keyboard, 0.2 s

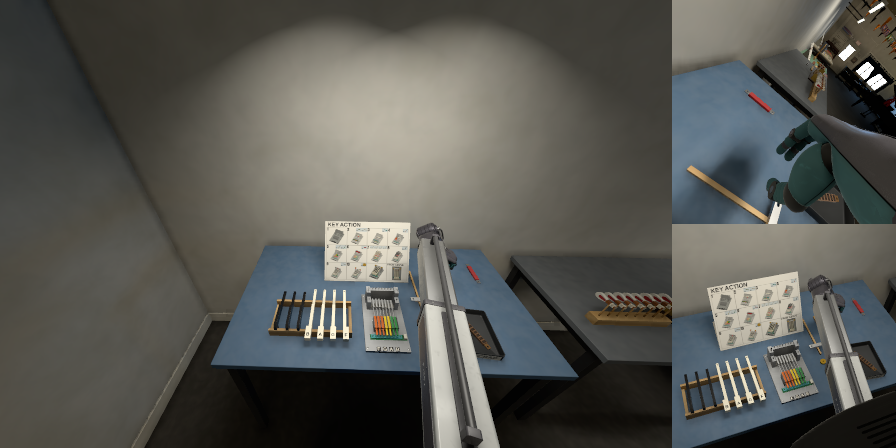R 478 728 736, 0 100 0, 100 0 -3, 34, tips 15 23 122, 24 72 123, 6 72 123, -9 31 79, -18 32 70. Base. Camera 872, 0 56 83, 100 0 0

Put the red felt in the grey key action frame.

> a2 r2 s1 x1 B 6 -12 0.0
